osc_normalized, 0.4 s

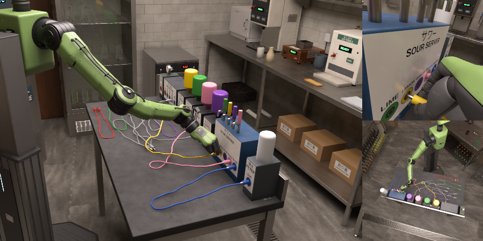R 354 -725 77, 32 -30 -90, -39 -90 16, 5, tips 14 31 124, 16 57 126, 7 45 63, -10 43 56. Base. Camera -892 -1214 845, 80 43 -42, 48 -87 4

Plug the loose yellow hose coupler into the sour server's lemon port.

[0.005, -0.005, -0.001, 0.007, -0.003, -0.029, 1.00, -0.003, 0.032, -0.012, 0.007, -0.035, -0.016, 0.000, 0.000, 0.000, 0.000, 0.000, 0.000, 0.000, 0.000, 0.000]
